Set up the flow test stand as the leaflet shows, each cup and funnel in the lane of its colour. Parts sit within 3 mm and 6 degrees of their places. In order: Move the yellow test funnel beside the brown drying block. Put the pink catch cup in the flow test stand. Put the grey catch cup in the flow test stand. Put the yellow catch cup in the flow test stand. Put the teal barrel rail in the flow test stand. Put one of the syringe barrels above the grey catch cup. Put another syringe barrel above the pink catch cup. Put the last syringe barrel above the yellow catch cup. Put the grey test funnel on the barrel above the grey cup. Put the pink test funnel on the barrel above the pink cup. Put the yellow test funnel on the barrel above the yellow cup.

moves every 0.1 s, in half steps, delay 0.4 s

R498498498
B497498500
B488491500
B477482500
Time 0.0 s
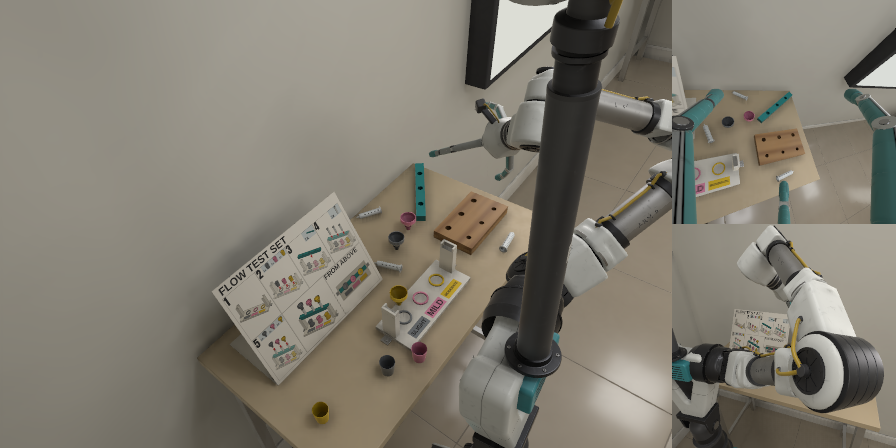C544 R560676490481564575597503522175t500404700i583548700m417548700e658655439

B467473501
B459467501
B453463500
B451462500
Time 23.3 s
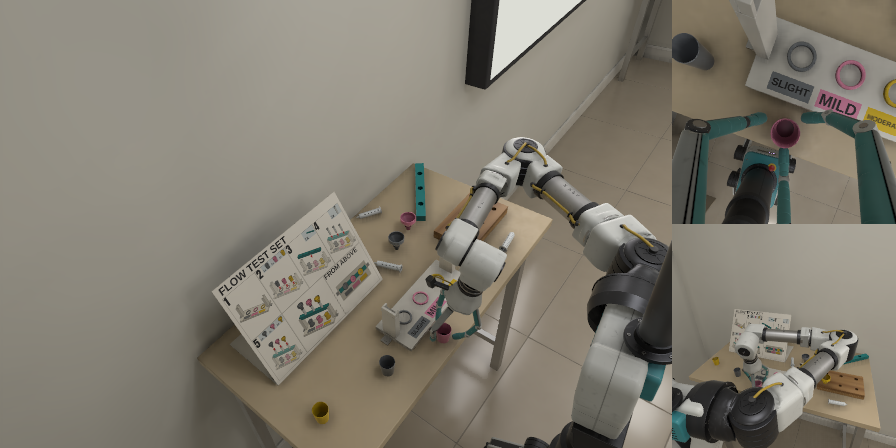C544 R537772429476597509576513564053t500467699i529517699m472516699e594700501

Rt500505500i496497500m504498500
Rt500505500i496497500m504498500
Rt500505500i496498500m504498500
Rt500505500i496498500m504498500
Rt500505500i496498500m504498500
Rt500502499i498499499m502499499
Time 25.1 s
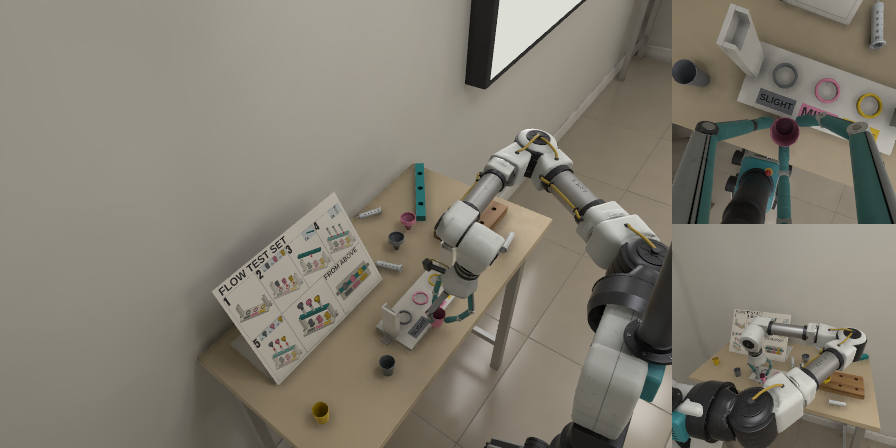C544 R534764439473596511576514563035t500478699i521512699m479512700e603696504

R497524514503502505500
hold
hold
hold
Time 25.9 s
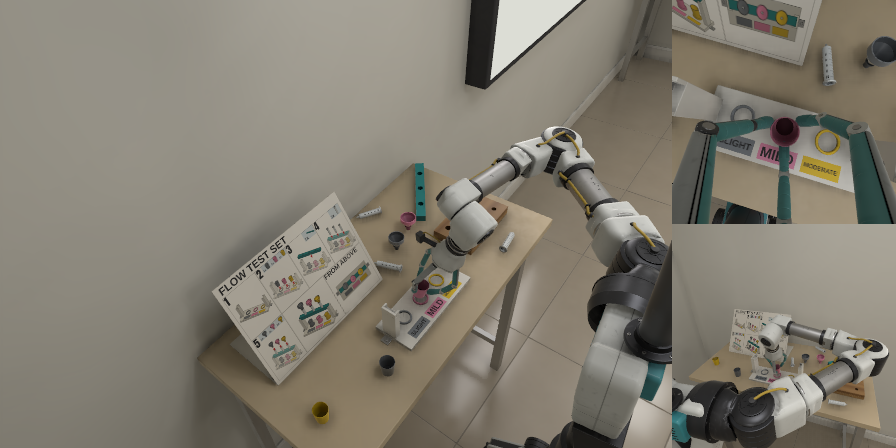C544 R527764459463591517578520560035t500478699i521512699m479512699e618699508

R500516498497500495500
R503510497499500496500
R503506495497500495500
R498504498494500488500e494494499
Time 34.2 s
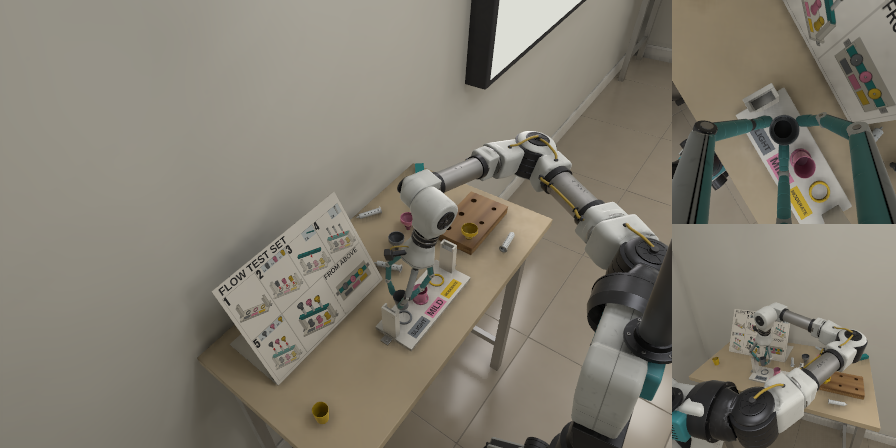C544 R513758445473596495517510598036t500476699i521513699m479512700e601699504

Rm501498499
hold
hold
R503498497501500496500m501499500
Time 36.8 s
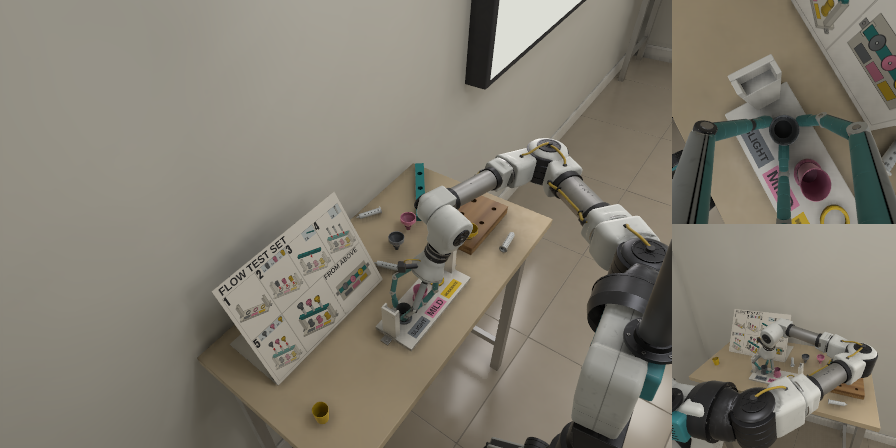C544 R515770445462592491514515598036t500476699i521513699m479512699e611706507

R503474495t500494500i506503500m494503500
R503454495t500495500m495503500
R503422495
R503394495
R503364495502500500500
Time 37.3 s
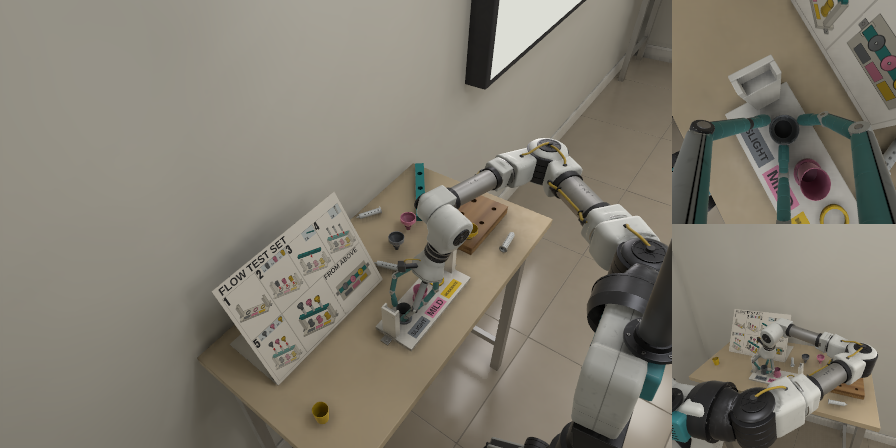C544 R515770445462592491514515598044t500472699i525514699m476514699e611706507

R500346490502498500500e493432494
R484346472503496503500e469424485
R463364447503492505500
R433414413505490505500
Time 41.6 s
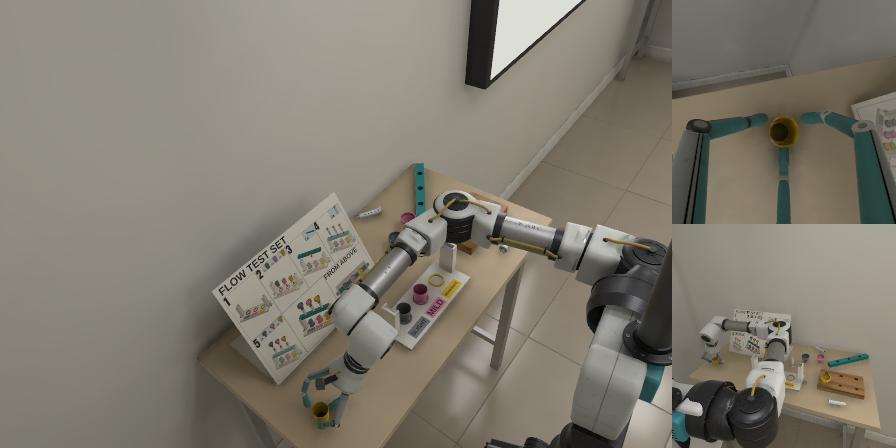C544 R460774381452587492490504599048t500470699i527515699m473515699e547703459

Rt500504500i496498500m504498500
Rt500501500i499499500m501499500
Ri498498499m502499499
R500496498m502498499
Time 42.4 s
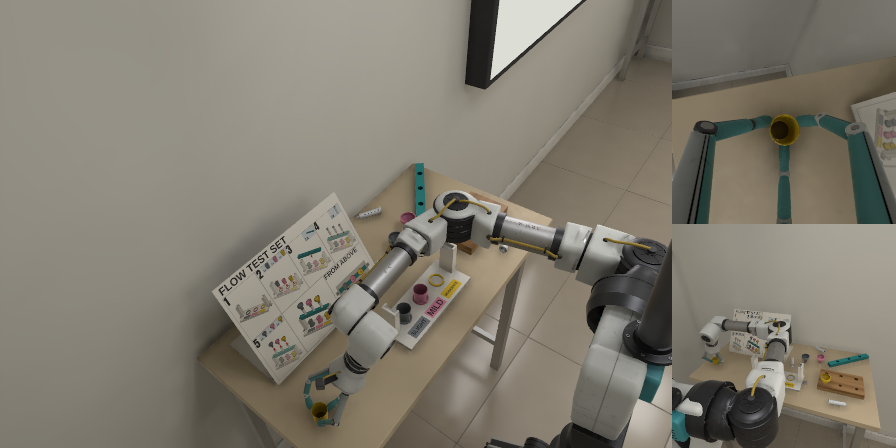C544 R460774381452587492490504599036t500475700i520512699m479513699e547703459

R539412544499506496500m502498499
R564418572499510494500i499499500
R584428599497514493500
R594434611498516491500
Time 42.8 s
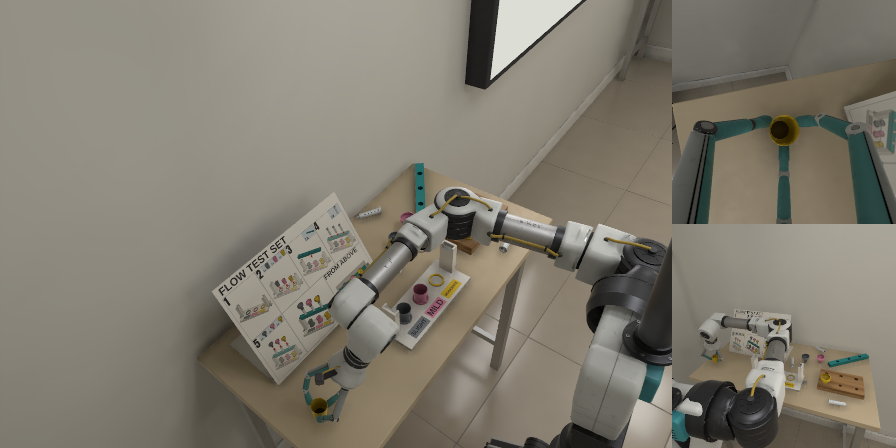C544 R461767382452587492490504599036t500476699i520512699m478512700e547700460

R599440615498520489500
R597442614498520489500
R599444615498522489500
R599446615498522489500
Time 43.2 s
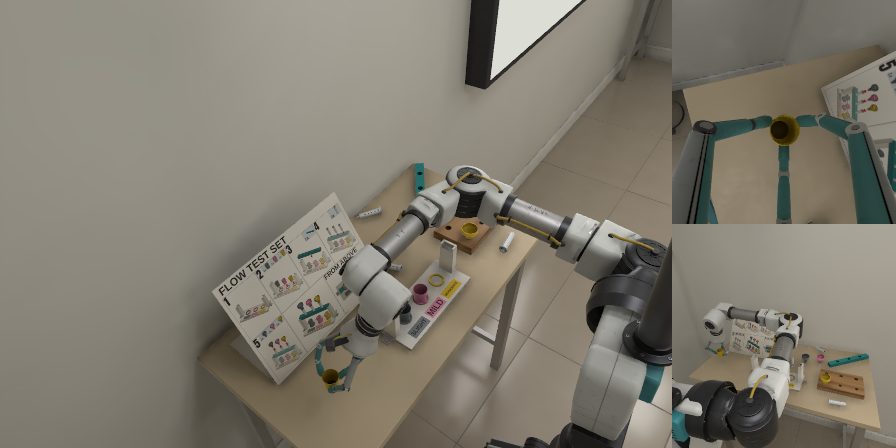C544 R471754394454588493496506600036t500476699i520512700m479512699e554693469

R599446615499524487500
R600448613501526488500e607476563
R598448612501526488500e612474558
R599450615500526490500
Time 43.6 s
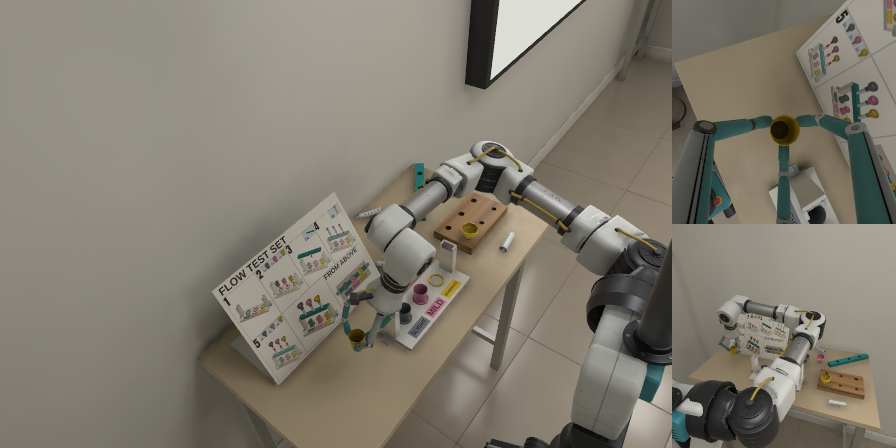C544 R487745413458591497508507599036t500476699i520512700m479512699e569688484

R599452615500526490500
R601458617500526490500
R601464617500524490500
R600470619500524490500
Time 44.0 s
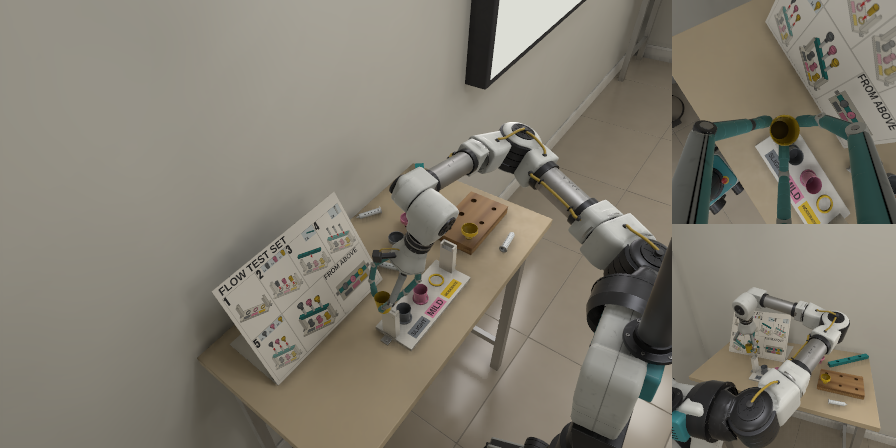C544 R503737433463593502522507597036t500476699i520512700m479512699e586684495

R603486617502522492500t500501500i499498499
R599508615502522492500e631524519
R583550595502520492500
R562590569501520494500
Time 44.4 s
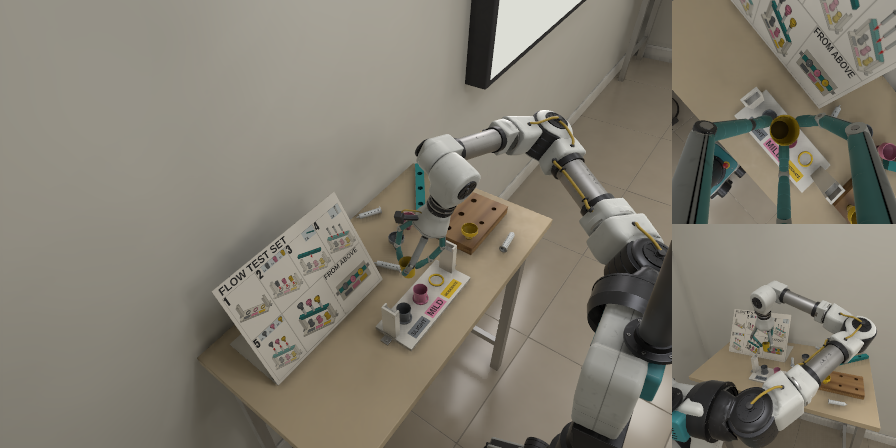C544 R520731453468594506536506593036t500476699i520512700m479512699e606683503

R536622539501516494500
R517634516503514495500
R505624503
R501608496
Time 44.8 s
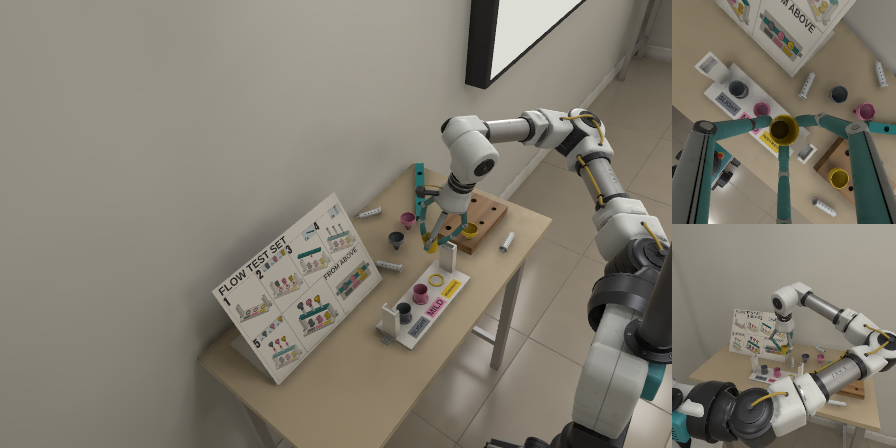C544 R536734472472596510547504588036t500475699i520511699m479512699e627687507

R501582496e512526501
R501562496
R501536496
hold
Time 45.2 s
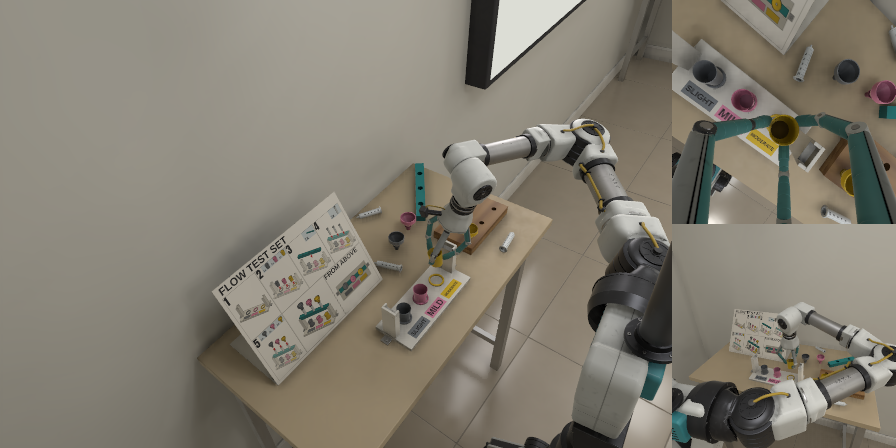C544 R539755476476596513553502585036t500475699i520511699m479512699e633695508

hold
R501498496500500502500
hold
hold
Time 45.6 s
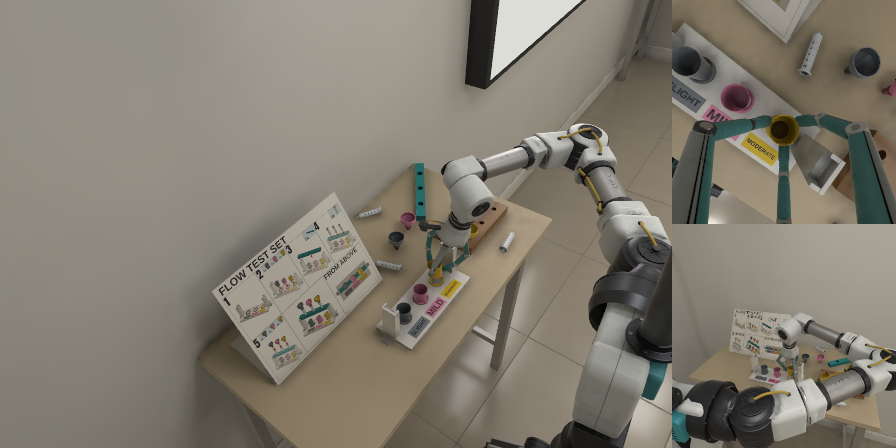C544 R539765475476596513553502585036t500475699i520511699m479512699e634699508

hold
R501506496i499500500m501498500
R503516495
R503520495
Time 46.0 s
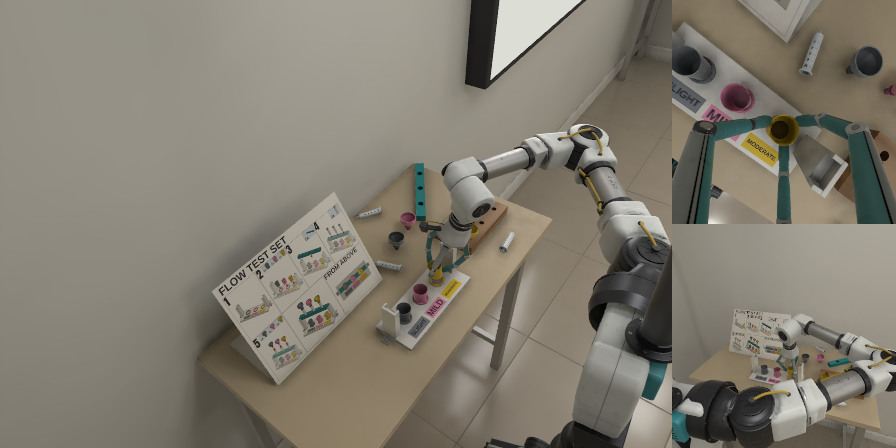C544 R539765475475596513553502585036t500475699i520511699m479512699e634699508

R503518497
R498510498t500502500m502500500
R498506498503500505500i499499500
R501504496506500512500
R508506494510500519500
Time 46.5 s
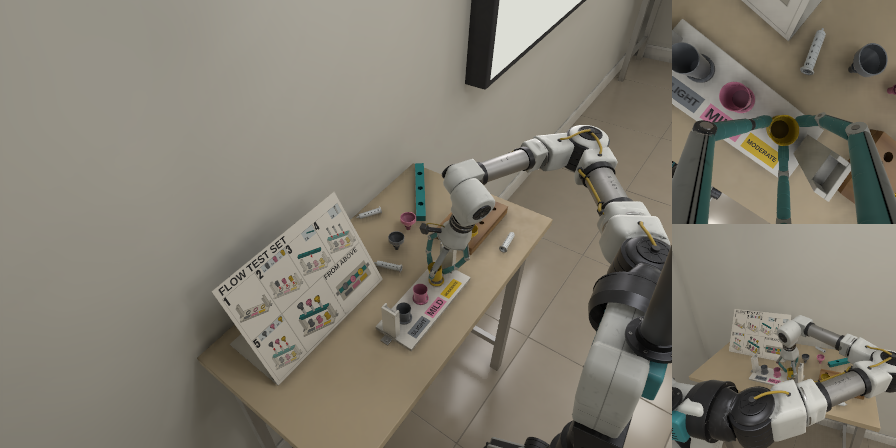C544 R539768475475596513553502585036t500475699i520512699m479511699e634700508

R510508492512500521500t500502499i498499499m502498499
R510506492510500519500
R508504494508500512500t500502500i498499500
hold
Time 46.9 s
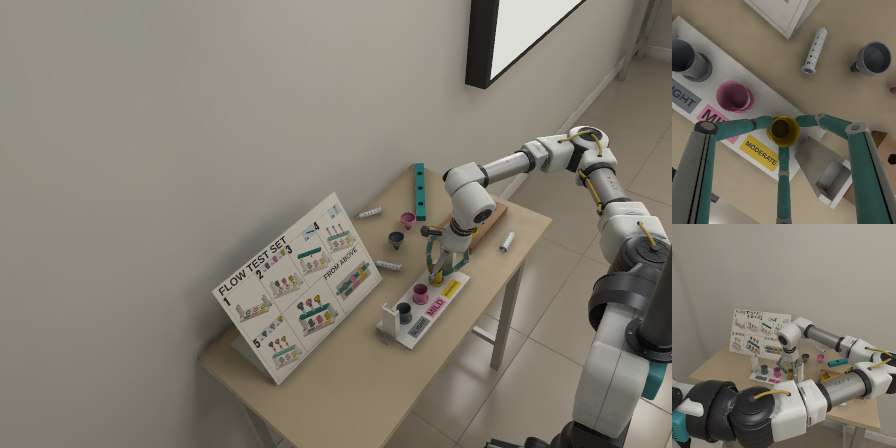C544 R539769475473595514553503585035t500476699i520512699m479512700e635701508

hold
R501498496
hold
hold
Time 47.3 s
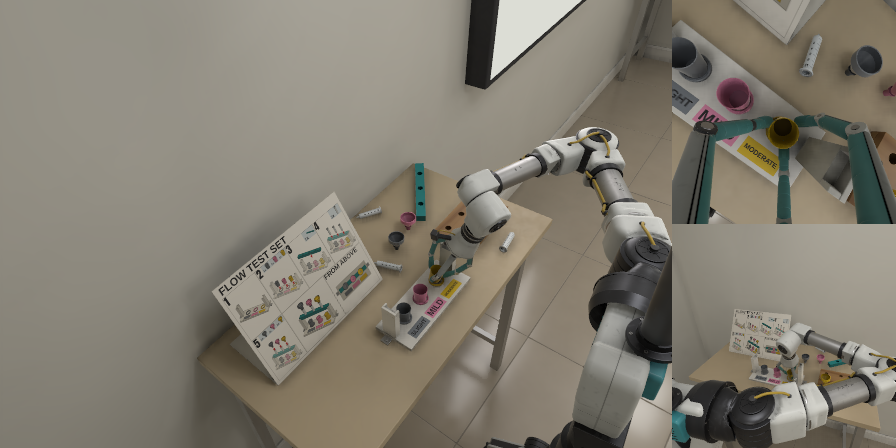C544 R540770475463591519553503585033t500477699i519511699m480512699e641702508

R501488496
R500478498498500500500
R500474500491500496500
R500476502479498491500
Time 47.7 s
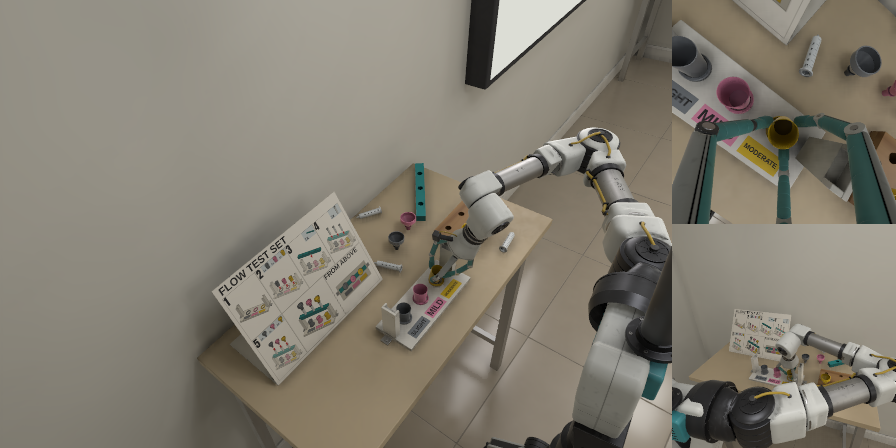C544 R540771475463591520553503585033t500477700i519511699m480511699e641702508

R498480502472498488500
R498482502470498487500
R498486500479498491500
hold
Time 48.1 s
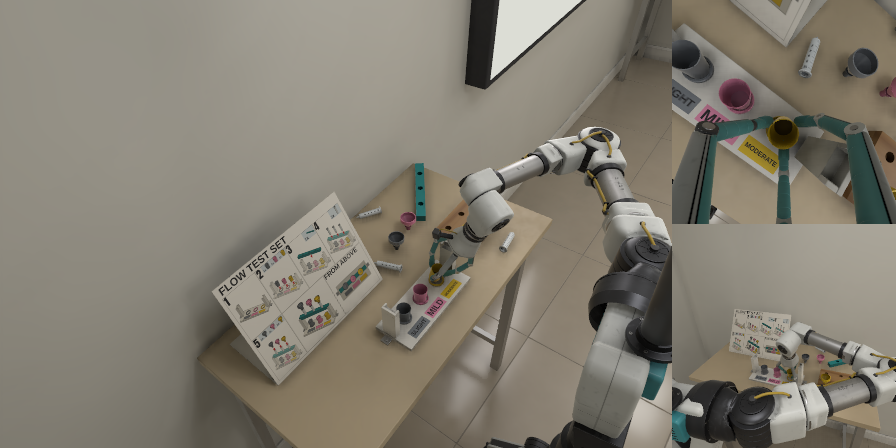C544 R540768475463591519553504585033t500477700i519511699m480511699e642702508

hold
hold
hold
R500510498498500498500
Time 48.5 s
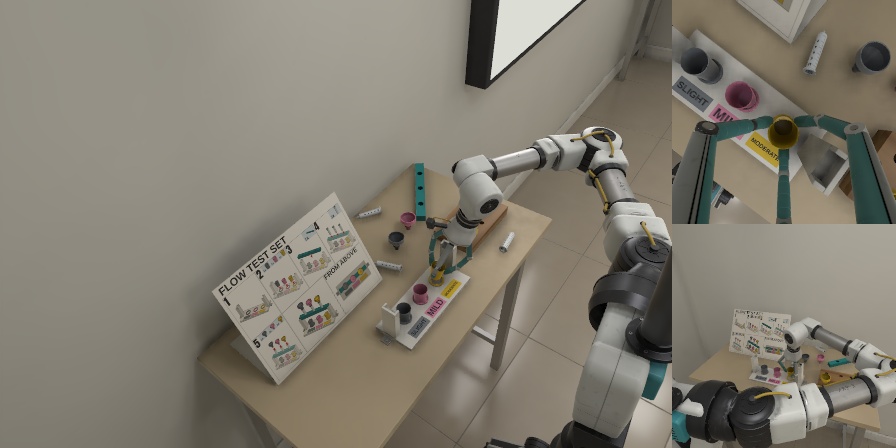C544 R540766475469595505553513584033t500477700i519511699m480511699e643702508

R500518498
R500522498499500496500
R500518498
R502510498
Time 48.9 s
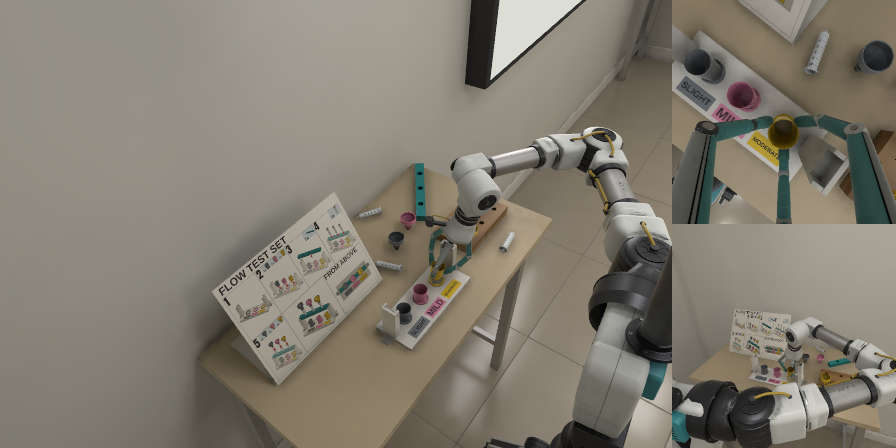C544 R540766474470595503552514584033t500477700i519511699m480511699e643702508

R504506499499500496500
R500502498499500487500
R493502496499500479500
R487502495499500475500
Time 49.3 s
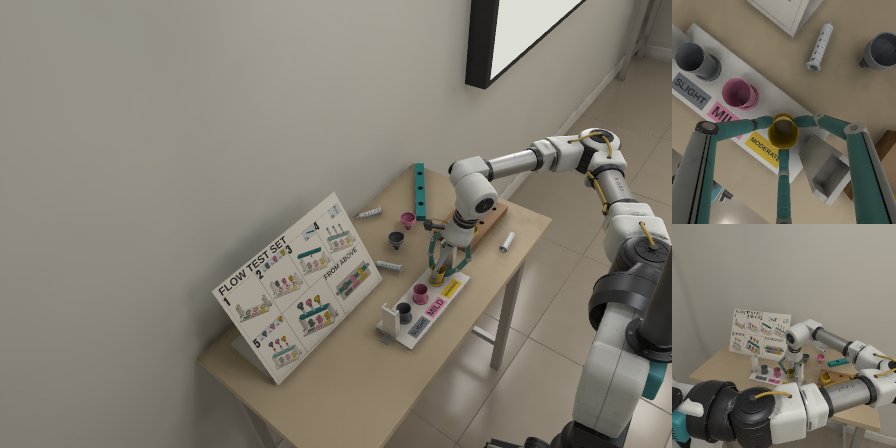C544 R540769475472596502553514584033t500477700i519511699m480511699e642703508

R486504497499500477500e446492504
Re465490500
hold
hold
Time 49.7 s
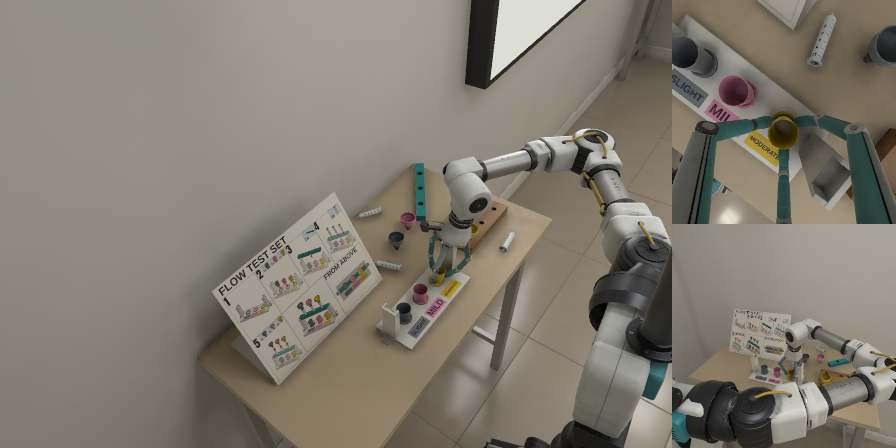C544 R541770475479598501554511584033t500477700i519511699m480511699e638703508

hold
hold
hold
hold
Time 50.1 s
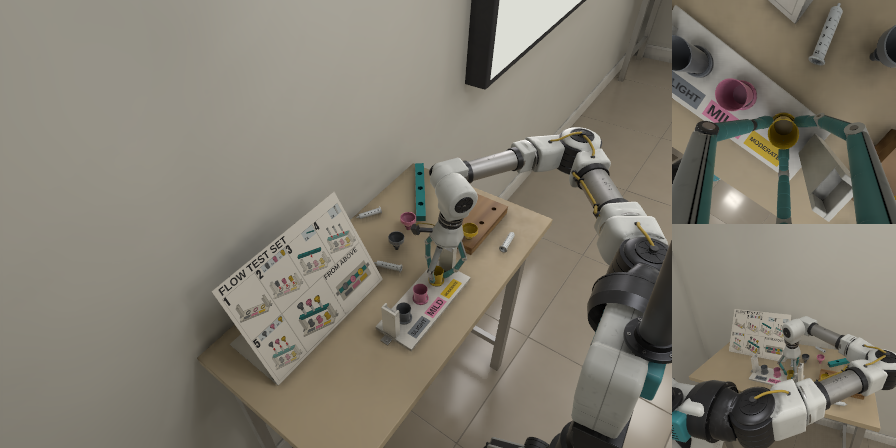C544 R540771475487599501554507584033t500477700i519511699m480511699e631702509

Rt500501500i500499500m501500500
R500500498t500501500i500500501m500500501
Rt500499500i501501500m499500500
R501498496t500498500i501501500m498501500
R501494496t500497500i502501499m498501499
R501490496t500495500i505503500m495503500
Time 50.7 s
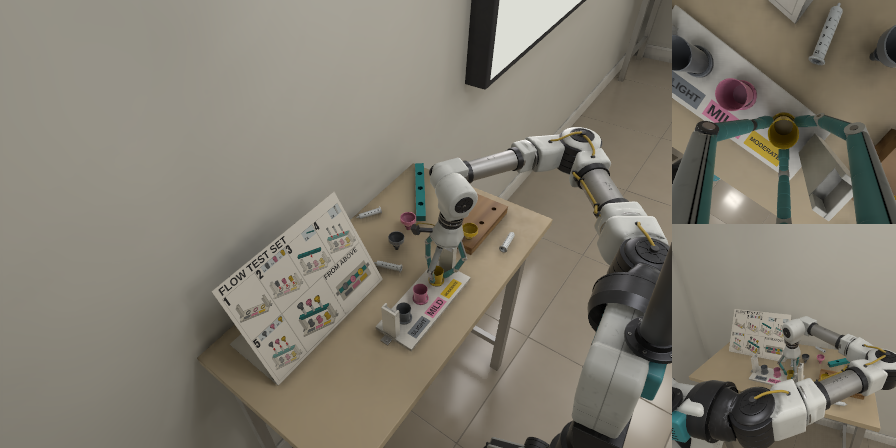C544 R540771475487599501554507584033t500477700i519511700m480512699e631701509

R501476496t500490500i510505500m491505500
R499458494t500491500i509505500
R499430494
R500402492m499501500
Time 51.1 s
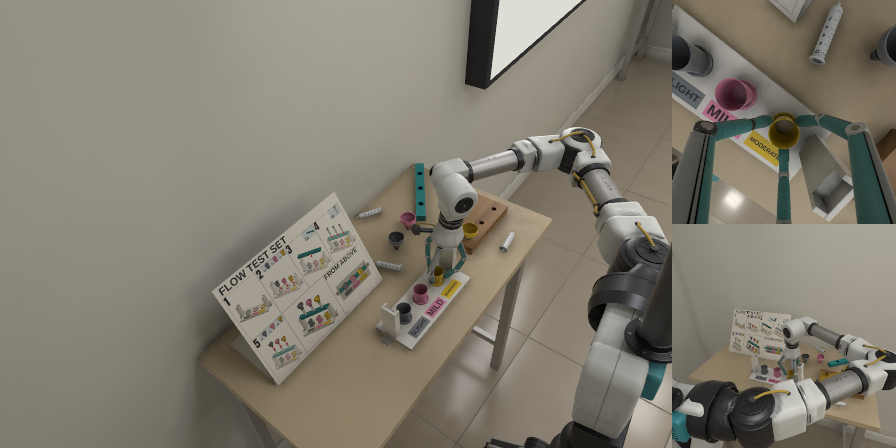C544 R540771475487599501554507584038t500474700i521512699m478513699e631701509

R499374494500502500500
R499356496500504498500
R501352515498512498500
R501362539498522498500
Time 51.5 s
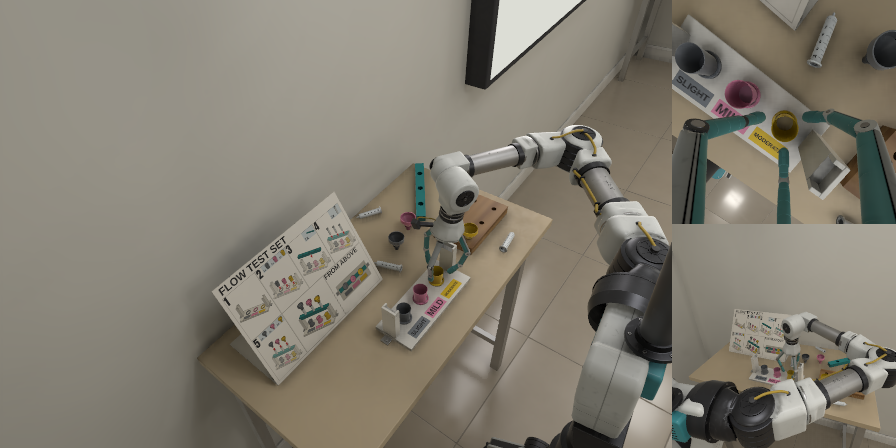C544 R540764474486599501554507584058t500465700i531518700m469517699e630700508

R502398580496530499500e516466493
R503440615496536499500e525484497
R505482643494542499500e535500500
R505510653494546499500
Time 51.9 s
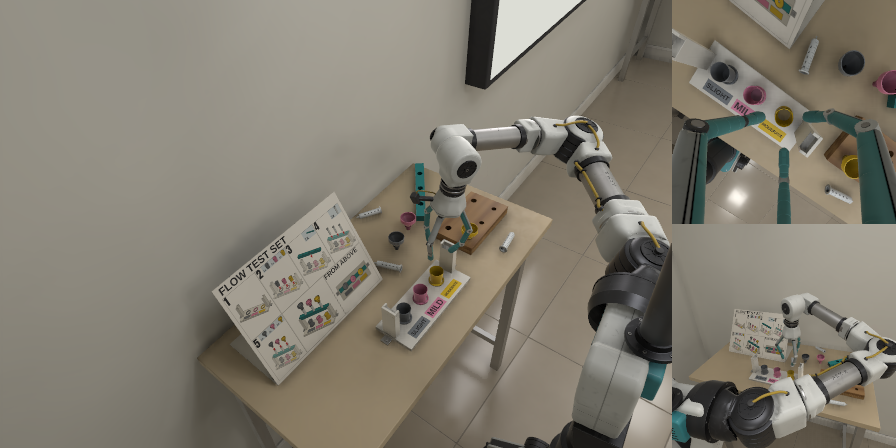C544 R539742475487599501557507582058t500464700i531518699m470518699e628693508

R504530655496550499500
R505542653496550499500
R505550651497552497500
R506554649497552497500
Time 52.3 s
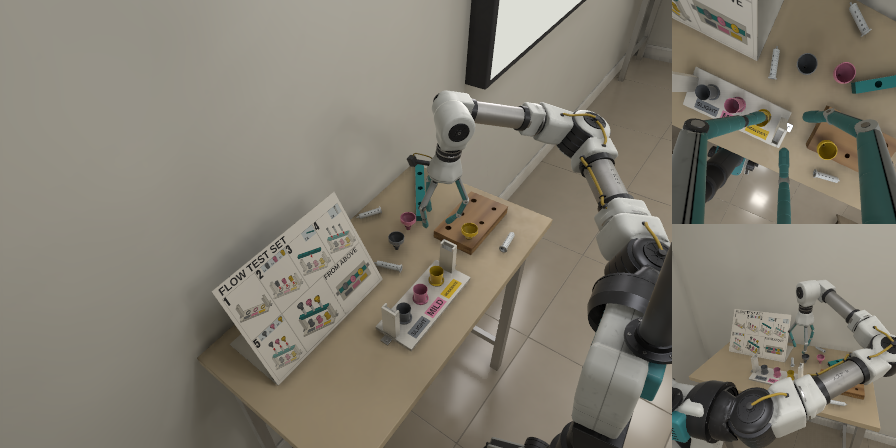C544 R540732494488599500573509568058t500464700i531518699m470518699e631688507

R504556646498552498500
R504556646498550500500
R504558646498548500500
R504558644498546500500
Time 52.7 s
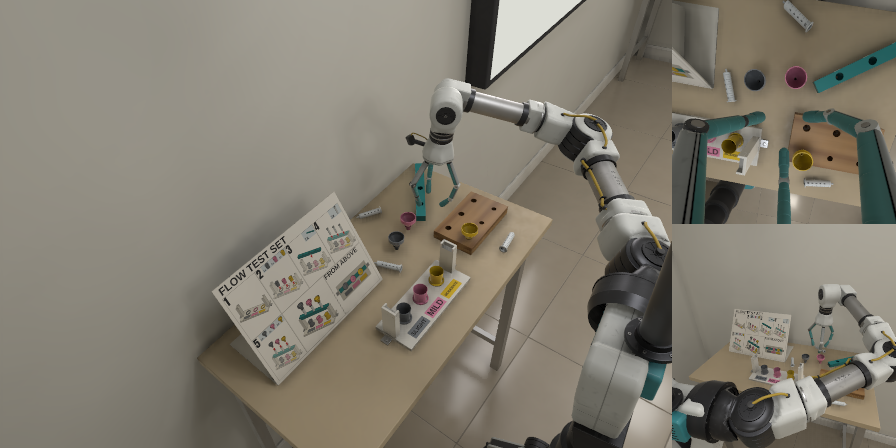C544 R540739520489599500589510544058t500464700i531518699m470518699e633692508

R503558640500542498500
R502556630500538498500
R501552613502530500500
R502548593502522500500
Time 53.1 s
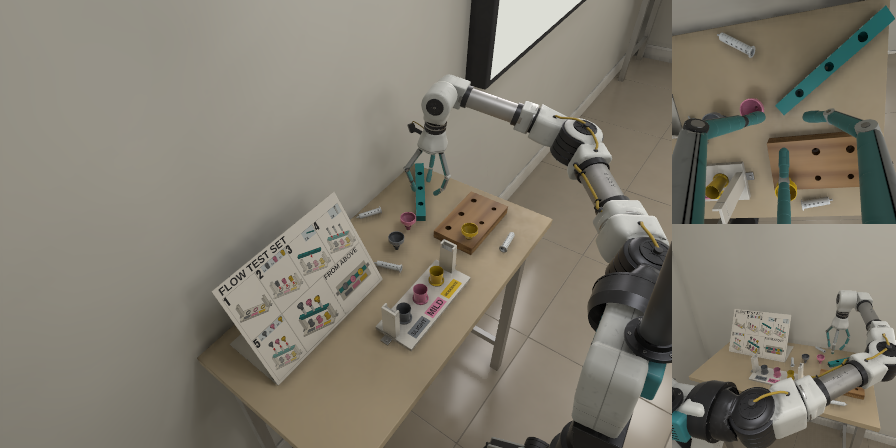C544 R541749544490600499598509517058t500464700i531518699m470518699e629695508

R501544562502516500500
R500538535502510500500
R499528512
hold
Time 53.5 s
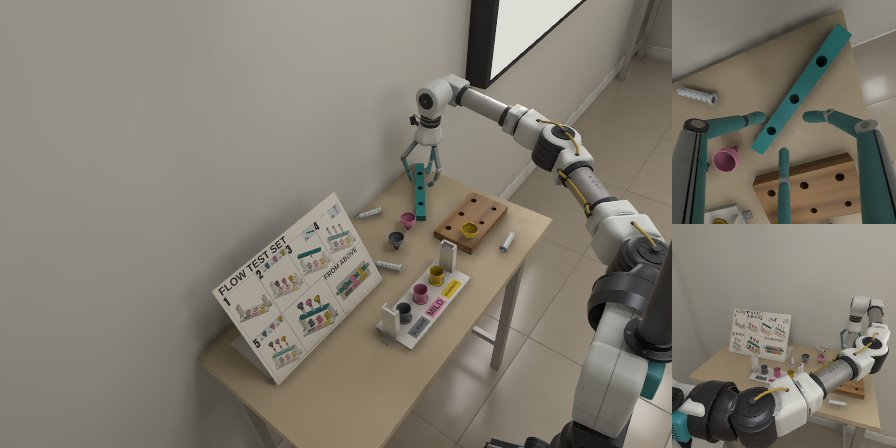C544 R541759566491600500600509496058t500464700i531518699m470518699e617697507

R501502496
hold
hold
hold
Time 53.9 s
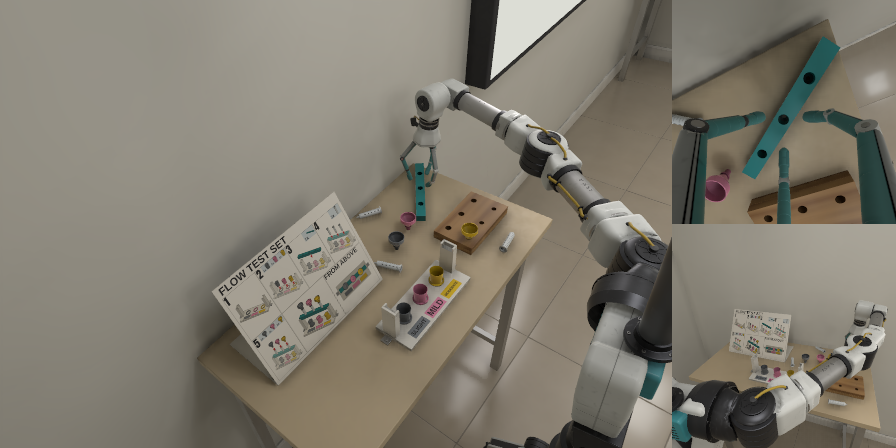C544 R541765572491600500599509491058t500464700i531518699m470518699e609699506

hold
R501494494
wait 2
R504520493500502500500
R506542491
R506558493
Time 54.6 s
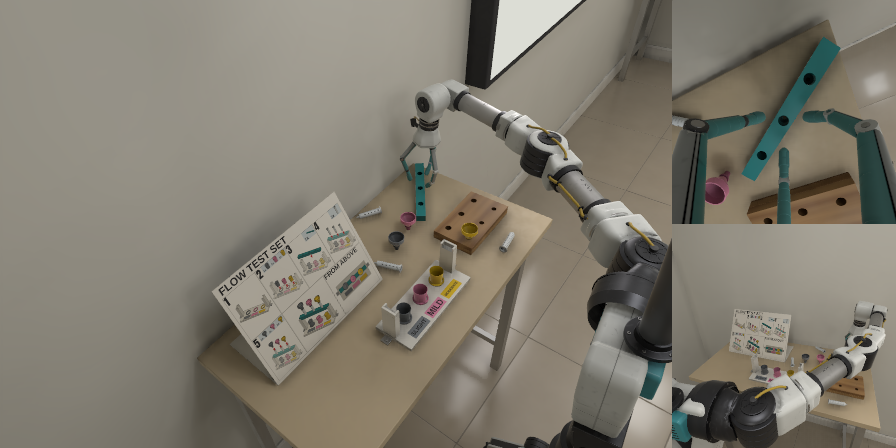C544 R541765572491600501599509491058t500464700i531518699m470518699e610700506

R505554495
R501542494
R501528494
R501514494
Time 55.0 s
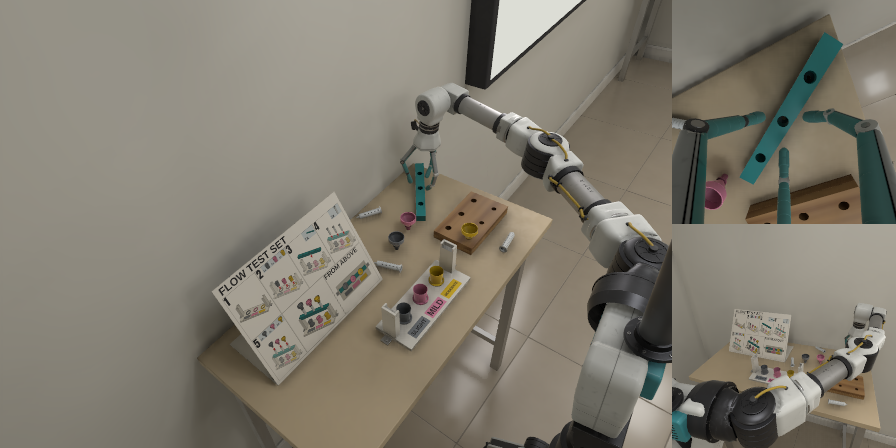C544 R542769572491600501599509490058t500464700i531518699m470518699e610701506

hold
R501500496
hold
hold
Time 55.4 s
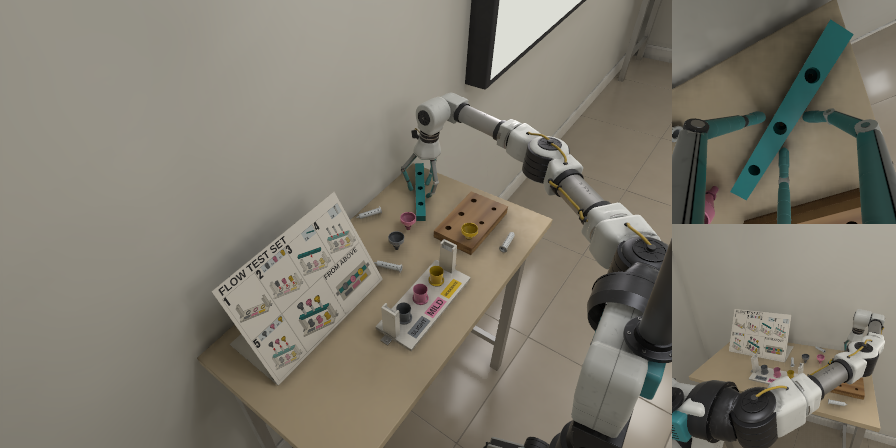C544 R542777572491600501599509490058t500464700i531518699m470518699e612705507

hold
Rt500506500i495497500m504497500
Rt500511500i490495500m509495500
Rt500504499i495497499m505497499
Rt500501500i499500500m501500500
Rt500501500i497498500m503498500
